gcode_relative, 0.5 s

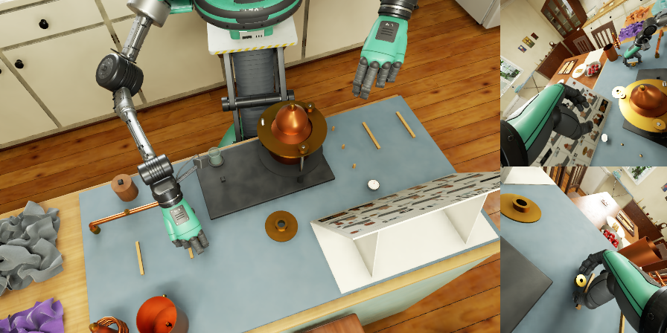R 644 -209 32, 0 -1 -100, 92 39 0, 42, tips 15 18 125, 24 75 125, 6 75 125, -10 40 66, -22 39 60. L 480 202 342, 13 -6 -99, -87 47 -14, 27, tips 15 -26 124, 23 -67 125, 7 -68 125, -10 -40 66, -21 -39 59. Base. Camera 999 -45 929, -52 -1 -85, 9 99 -7

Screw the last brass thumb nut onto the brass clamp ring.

T1 G91 G1 X0.0 Y0.0 Z0.0 A0.0 B0.0 C0.0 S30.4
T1 M100 (thumb) -0.3 6.6 -0.5
T1 M100 (index) 0.2 -5.5 -0.2
T1 M100 (middle) 0.0 -5.7 -0.2
